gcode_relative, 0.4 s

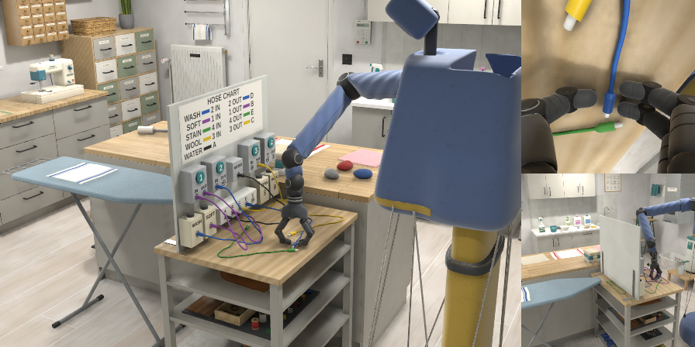R 616 -158 5, -6 14 -99, -96 -27 2, 26, tips 0 -25 158, 15 23 160, -15 24 160. Base. Camera -516 1993 1134, 49 -81 -32, -86 -51 -2

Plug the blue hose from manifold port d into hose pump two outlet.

G91 G1 X-0.4 Y0.5 Z-3.2 A0.0 B0.0 C0.0 S15.7
M100 (thumb) 0.0 5.3 0.0
M100 (index) 0.0 -5.6 0.1
M100 (middle) 0.0 -7.8 -0.1
